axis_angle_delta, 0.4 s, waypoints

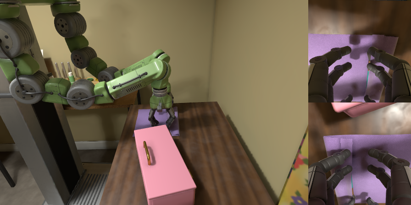R 540 -65 34, 1 0 -100, -100 -5 -1, 32, tips 18 -24 146, 18 24 146, -18 24 147, -18 -24 147. L 532 84 34, 1 0 -100, 100 5 1, 31, tips 18 23 147, 18 -24 146, -18 -24 147, -18 24 147. Base. Camera 607 -757 512, -12 88 -47, 99 10 -7

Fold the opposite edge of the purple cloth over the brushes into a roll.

right position: -10.2 -0.6 2.7; rotation: -0.26 0.96 -0.04 0.3; thumb: 0.0 0.0 0.0; index: 0.0 0.0 0.0; middle: 0.0 0.0 0.0; ring: 0.0 0.0 0.0
left position: -10.3 -0.6 2.7; rotation: 0.10 0.97 -0.22 0.3; gripper: 3.1; thumb: 0.0 0.1 0.0; index: 0.0 0.0 0.0; middle: 0.0 -0.1 0.0; ring: 0.0 0.0 0.0
base: 0.0 0.0 0.0
